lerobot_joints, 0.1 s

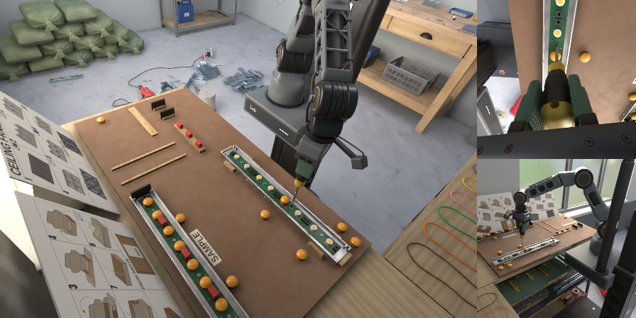R joints -47 27 90 0 62 -58, 393 360 205, 0 0 -100, 96 27 0, 31. Torso joints 540. Base. Camera 850 581 680, -50 -50 -71, -77 64 9
{"j1.pos": -47.3, "j2.pos": 27.1, "j3.pos": 90.4, "j4.pos": -0.1, "j5.pos": 62.3, "j6.pos": -58.1, "grip.pos": 33, "t1.pos": 540.3, "forward.pos": 0.0, "left.pos": 0.0, "turn_left.pos": 0.0}

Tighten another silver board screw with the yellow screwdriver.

{"j1.pos": -47.3, "j2.pos": 27.6, "j3.pos": 90.8, "j4.pos": -0.1, "j5.pos": 61.4, "j6.pos": -62.6, "grip.pos": 23, "t1.pos": 540.1, "forward.pos": 0.0, "left.pos": 0.0, "turn_left.pos": 0.0}
